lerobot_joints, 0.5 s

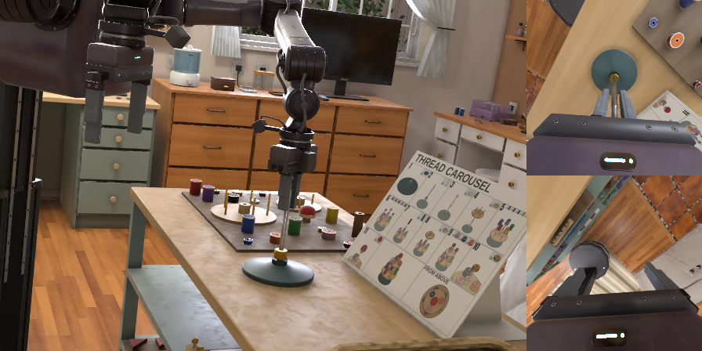R joints 6 125 -1 127 -71 31 131, 366 -355 340, 0 0 -100, 0 -100 0, 110. L joints 97 29 -111 95 -72 3 139, 502 138 154, 1 0 -100, 29 96 0, 19. Torso joints 823. Base. Camera 893 -1320 542, -29 93 -22, 94 32 13
{"right_j1.pos": 6.1, "right_j2.pos": 124.7, "right_j3.pos": -0.5, "right_j4.pos": 127.4, "right_j5.pos": -70.9, "right_j6.pos": 30.6, "right_j7.pos": 130.8, "right_grip.pos": 100, "left_j1.pos": 97.0, "left_j2.pos": 29.4, "left_j3.pos": -111.3, "left_j4.pos": 95.3, "left_j5.pos": -71.8, "left_j6.pos": 3.0, "left_j7.pos": 138.8, "left_grip.pos": 17, "t1.pos": 823.2, "forward.pos": 0.0, "left.pos": 0.0, "turn_left.pos": 0.0}

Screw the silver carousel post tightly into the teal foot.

{"right_j1.pos": 6.1, "right_j2.pos": 124.6, "right_j3.pos": -0.5, "right_j4.pos": 127.5, "right_j5.pos": -70.9, "right_j6.pos": 30.7, "right_j7.pos": 130.9, "right_grip.pos": 100, "left_j1.pos": 96.9, "left_j2.pos": 29.7, "left_j3.pos": -110.9, "left_j4.pos": 95.4, "left_j5.pos": -72.0, "left_j6.pos": 2.8, "left_j7.pos": 144.5, "left_grip.pos": 0, "t1.pos": 822.9, "forward.pos": 0.0, "left.pos": 0.0, "turn_left.pos": 0.0}
